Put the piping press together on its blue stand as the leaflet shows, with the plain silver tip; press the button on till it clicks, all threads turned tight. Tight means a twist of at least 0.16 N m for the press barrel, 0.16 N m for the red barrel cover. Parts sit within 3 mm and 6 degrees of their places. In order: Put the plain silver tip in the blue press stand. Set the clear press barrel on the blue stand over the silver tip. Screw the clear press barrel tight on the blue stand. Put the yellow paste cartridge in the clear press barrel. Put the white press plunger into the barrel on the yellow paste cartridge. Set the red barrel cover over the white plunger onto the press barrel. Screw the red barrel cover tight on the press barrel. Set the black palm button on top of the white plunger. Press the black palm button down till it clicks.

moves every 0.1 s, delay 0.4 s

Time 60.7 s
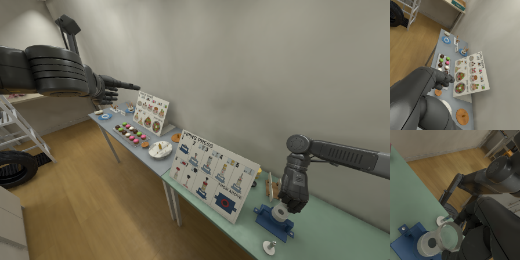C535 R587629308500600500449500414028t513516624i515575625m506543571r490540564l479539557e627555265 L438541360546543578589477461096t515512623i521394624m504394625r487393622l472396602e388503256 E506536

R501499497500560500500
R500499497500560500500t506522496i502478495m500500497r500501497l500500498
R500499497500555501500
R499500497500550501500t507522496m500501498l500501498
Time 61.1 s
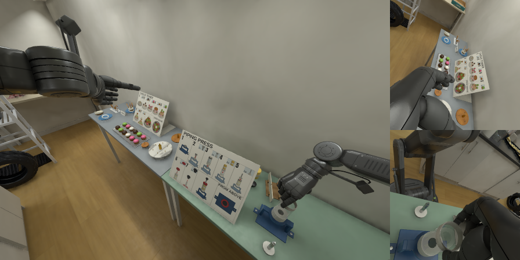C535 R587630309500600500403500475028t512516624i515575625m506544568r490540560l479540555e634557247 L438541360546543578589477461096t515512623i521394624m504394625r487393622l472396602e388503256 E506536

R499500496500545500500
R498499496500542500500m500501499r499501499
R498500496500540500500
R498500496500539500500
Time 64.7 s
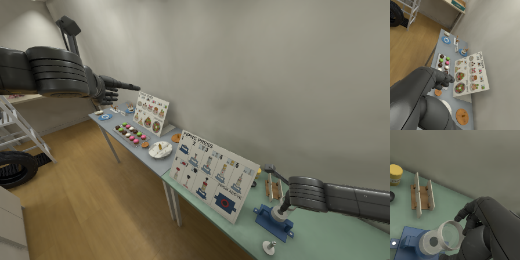C535 R587631308500600500573500568041t515508625i515586626m506544574r490540565l478540559e634558247 L438541360546543578589477461096t515512623i521394624m504394625r487393622l472396602e388503256 E506536

R501499501500457501500
R500499502500460501500
R500499502501462500500
R500499502501462500500
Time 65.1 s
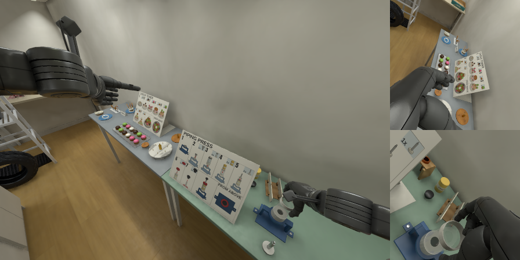C535 R587631308501600500509500600041t515508625i515586626m506544574r490540566l478540559e637561226 L438541360546543578589477461096t515512623i521394624m504394625r487393622l472396602e388503256 E506536

R501499501501462500500
R500499501500461500500t500503500i501497500
R499500500500460500500t500509500i501491500
R498499501500464500500t500503500i500497500
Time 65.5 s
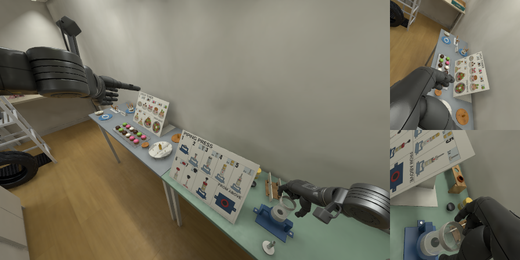C535 R587631308500600500459500591041t515508625i515586626m506544574r490540566l478540559e637561222 L438541360546543578589477461096t515512623i521394624m504394625r487393622l472396602e388503256 E506536

R498499501500478501500t500499500
R499499500500491500500t500502500i500496500
Ri500495500
hold
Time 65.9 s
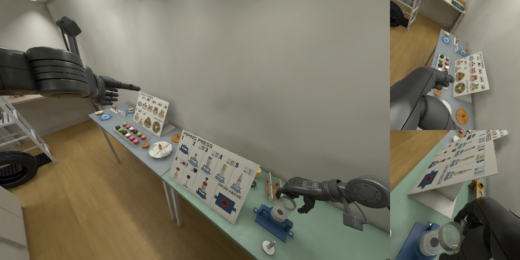C535 R588631308500600500419500559034t515513625i515580626m506544574r490540566l478540559e637560229 L438541360545543578589477461096t515512623i521394624m504394625r487393622l472396602e388503256 E506536

R499499500500501500500t500504499i500495499
R499499500500511500500t500512498i501487498m500500497r500501498l501500498
R500500500500524500500t501520497i502480496r500500497
R500499499500534500500t502521496i502479495m500500497l501500497
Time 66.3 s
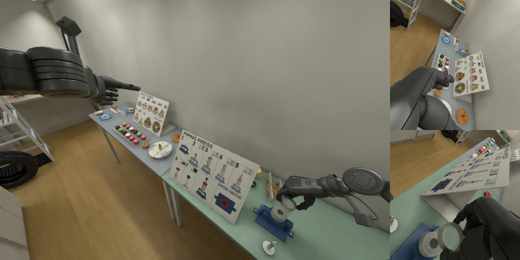C535 R588631308500600500412500548031t515515625i515578626m506544574r490540566l478540559e637560231 L438541360546543578589477461096t515512623i521394624m504394625r487393622l472396602e388503256 E506536

R500499499500537500500t502522496i502477495m500500497r500500497
R500499499500538500500m500500497r500500497l500500498
R500499499500538500500i503477495m500500497r500500497l500500498
R500500499500538500500m500500497r500500497l500500498
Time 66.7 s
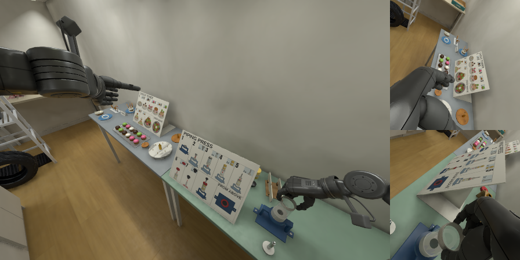C535 R588631308500600500423500564028t515517624i515576625m506544571r490540563l479540558e637561226 L438541360546543578589477461096t515512623i521394624m504394625r487393622l472396602e388503256 E506536

R500500499500538500500
R500499499500538500500m500500497r500501497l500501498
R500499499500537500500
R500499499500533500500m500500497l500501498
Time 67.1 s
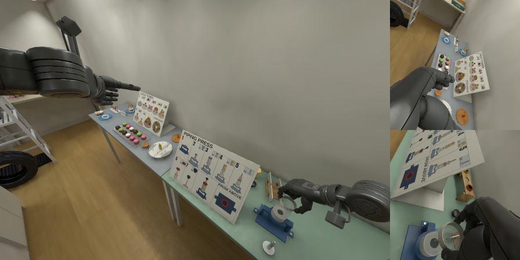C535 R588631308500600500462500593028t515518624i515577625m506544568r490540560l479540555e637561222 L438541360546543578589477461096t515512623i521394624m504394625r487393622l472396602e388503256 E506536

R500499499500530500500m500501498r499501499e499496527 Le501500500
R500499499499531500500
R500499498499534499500
R500500498499536499500t502520496r500502499l500501499
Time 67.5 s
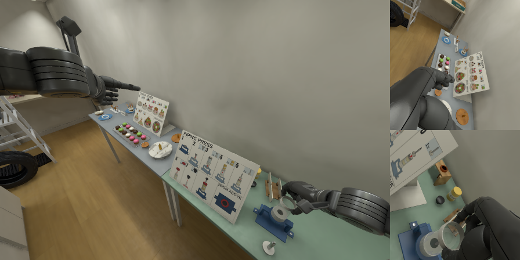C535 R588631308499600501510499600028t515518624i515577625m506544565r491541557l479541553e637562227 L438541360546543578589477461096t515512623i521394624m504394625r487393622l472396602e388503256 E506536

R500499498499536499500
R501500498499537500500t507520496
R500499499500488500500t512520496
Rt514520496
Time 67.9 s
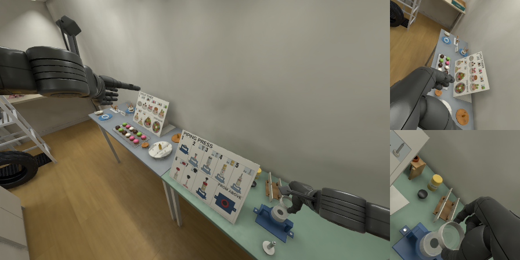C535 R587630308499600501549499587028t513518624i516577626m506545563r490542556l478541552e635560241 L438541360545543578589477461096t515512623i521394624m504394625r487393622l472396602e388503256 E506536

Rt515521496
Rt507521496
hold
R499499500500500500500
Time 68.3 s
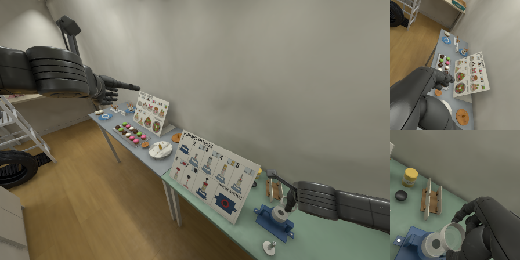C536 R587630308499600501560500580028t511517624i517576625m506545563r490543556l478542551e636561240 L438541360546543578589477461096t515512623i521394624m504394625r487393622l472396602e389503255 E506536

hold
hold
hold
R500499499500500500500
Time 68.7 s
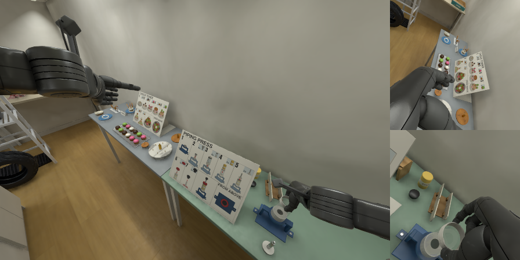C535 R587630309499600502554499584028t516518624i517576626m506545563r490543556l478542551e635561241 L438541360545543578589477461096t515512623i521394624m504394625r487393622l472396602e388503256 E506536

hold
hold
hold
Rt504515498i500484497
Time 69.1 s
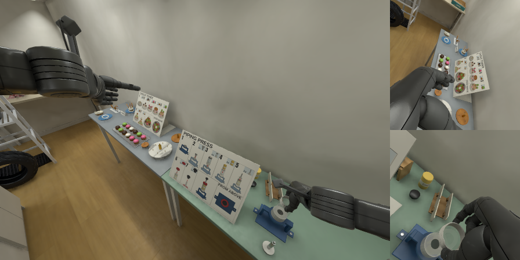C535 R587630309499600502553499585028t516518624i516576626m506545563r490543556l478542551e635561241 L438541360545543578589477461096t515512623i521394624m504394625r487393622l472396602e388503256 E506536

Rt501504500i500495500
Rt500499500i500501500
Rt500499500i500501500
Rt500498500i500501500
Rt500498500i500501500
Rt500494500i500505500m500499502r500499502l500499501
Rt500492500i499509499m500499506r500498504l500498504
Rt500494500i499506500r500497505l501497504
Ri499502500m500500506r500499506l501499505
R499498501m500500506
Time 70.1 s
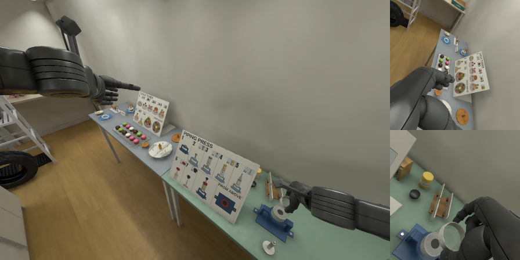C535 R587630309499600502554499584034t515514625i516581626m506545563r490543556l478542551e635561241 L438541360546543578589477461096t515512623i521394624m504394625r487393622l472396602e388503256 E506536

R500492500499501499500r500501503l500500503
R500485501500501501500r500500502
R498482505502497505500m500500501r500500502l500500502
R495485510505493510500t500503500i500498500r500499502
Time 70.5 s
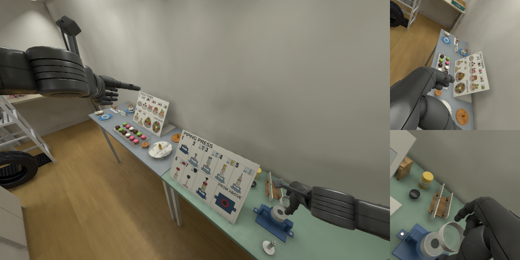C535 R587630309499600502554499584042t515508625i515586626m506544571r490541563l478540557e635561241 L438541360546543578589477461096t515512623i521394624m504394625r487393622l472396602e388503256 E506536

R493492517507490514500t500502500l501500501
R492499522507488515500t500509500i500491500m500500498r500500499l501500499
R491502528505486515500t500499500i500501500m500500501r500500501l501500500
R489501532504485515500t500508499i500492499m500500499r500500499l500500499
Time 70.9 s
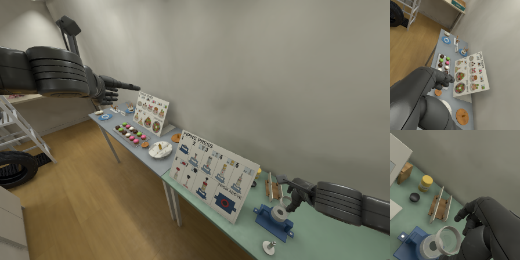C535 R586625311493600504551500586042t515508625i515586626m506544574r490541565l478539559e636560237 L438541360546543578589477461096t515512623i521394624m504394625r487393622l472396602e388503256 E506536

R487499537504484515500t500498500i500502500m500500501r500500501l500500501
R489500541505485514500
R497508547506489514500i500504500e496498530
R507518550506495515500
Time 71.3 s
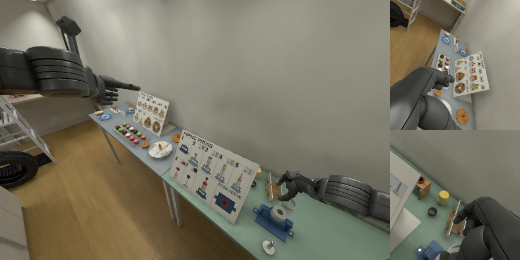C535 R582625321473596508535503594035t515512624i515581626m506544574r490540566l479539559e636560235 L438541360546543578589477461096t515512623i521394624m504394625r487393622l472396602e388503256 E506536

R518527549505501514500
R525533545505507513500
R530537540504511511500
R532539536504514510500
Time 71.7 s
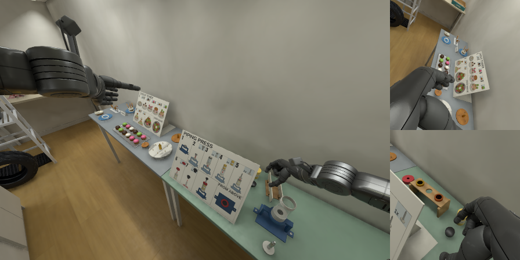C535 R580627337454588508520501598037t515511625i515582626m506544574r490540566l479539560e635560245 L438541360545543578589477461096t515512623i521394624m504394625r487393622l472396602e388503256 E506536

R533538533503514508500e489534519
R531535529503514507500e489544511
R525528521502511506500e491539503
R516519513501508504500e492527504
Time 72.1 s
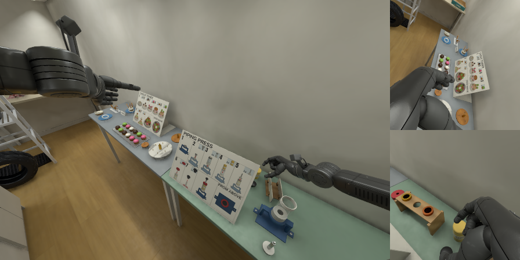C535 R589640354442579519531500595037t515511625i515583625m506544574r490540566l479539560e630565256 L438541360545543578589477461096t515512623i521394624m504394625r487393622l472396602e388503256 E506536

R508509506e496514502
hold
hold
R499499499
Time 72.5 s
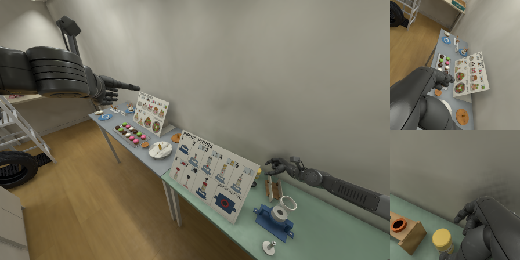C535 R598651363439574529544500590037t515511625i515583625m506544574r490540566l479539560e627579259 L438541360545543578589477461096t515512623i521394624m504394625r487393622l472396602e388503256 E506536

hold
hold
R494504502501500500500
R489510504
